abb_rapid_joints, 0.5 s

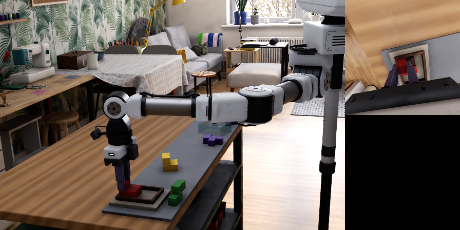R joints -57 90 87 63 -89 -93 14, 826 275 934, -1 0 -100, -35 -94 0, 22. Torso joints 660. Base. Camera 687 1490 1466, 0 -96 -27, -100 2 -4
MoveAbsJ [-56.7,89.8,86.9,63.4,-88.6,-93.3,13.8], vmax, fine, tool0;
g_MoveTo 22.1;
Set_torso [659.9];
Set_base [0.0,0.0,0.0];

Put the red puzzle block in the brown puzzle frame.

MoveAbsJ [-56.6,89.5,86.9,63.3,-88.3,-93.1,13.8], vmax, fine, tool0;
g_MoveTo 37.1;
Set_base [-0.2,-0.1,0.0];
